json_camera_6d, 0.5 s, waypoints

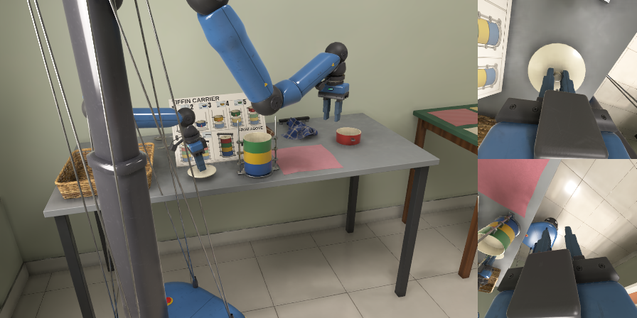R 336 -153 1377, 4 91 42, 81 21 -54, 30. L -154 31 1560, 22 85 47, 37 37 -85, 17. Base. Camera 715, -4 -91 -42
{"right": {"position": [0.336, -0.153, 1.377], "rotation": [0.584, -0.359, 0.729, 0.811, 0.215, -0.544], "gripper": 0.030}, "left": {"position": [-0.154, 0.031, 1.560], "rotation": [0.900, -0.367, 0.236, 0.374, 0.373, -0.849], "gripper": 0.017}, "base": [0.000, 0.000, 0.000]}

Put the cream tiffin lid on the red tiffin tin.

{"right": {"position": [0.335, -0.153, 1.377], "rotation": [0.584, -0.359, 0.728, 0.811, 0.215, -0.544], "gripper": 0.030}, "left": {"position": [-0.156, -0.150, 1.495], "rotation": [0.900, -0.367, 0.235, 0.374, 0.375, -0.848], "gripper": 0.000}, "base": [0.000, 0.000, 0.000]}
